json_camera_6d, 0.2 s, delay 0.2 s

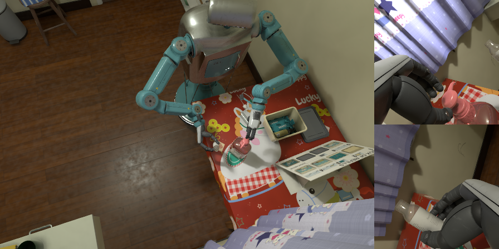R 151 115 1276, 84 50 -19, -46 86 24, 25, tips 16 26 124, 21 65 126, 5 66 125. L 312 46 1213, -8 67 74, 14 -73 67, 31, tips 15 -24 124, 21 -70 125, 4 -70 125. Base. Camera 2061, 3 -38 -93
{"right": {"position": [0.151, 0.115, 1.276], "rotation": [-0.282, 0.111, -0.953, -0.459, 0.857, 0.235], "gripper": 0.025, "thumb": [0.016, 0.026, 0.124], "index": [0.021, 0.065, 0.126], "middle": [0.005, 0.066, 0.125]}, "left": {"position": [0.312, 0.046, 1.213], "rotation": [-0.987, -0.160, 0.036, 0.142, -0.728, 0.671], "gripper": 0.031, "thumb": [0.015, -0.024, 0.124], "index": [0.021, -0.070, 0.125], "middle": [0.004, -0.070, 0.125]}, "base": [0.000, 0.000, 0.000]}

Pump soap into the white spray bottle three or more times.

{"right": {"position": [0.174, 0.133, 1.274], "rotation": [-0.171, -0.131, -0.977, -0.368, 0.928, -0.060], "gripper": 0.010, "thumb": [0.017, 0.045, 0.119], "index": [0.021, 0.052, 0.122], "middle": [0.005, 0.061, 0.124]}, "left": {"position": [0.312, 0.046, 1.213], "rotation": [-0.986, -0.160, 0.036, 0.142, -0.728, 0.671], "gripper": 0.031, "thumb": [0.015, -0.024, 0.124], "index": [0.021, -0.070, 0.125], "middle": [0.004, -0.070, 0.125]}, "base": [0.000, 0.000, 0.000]}
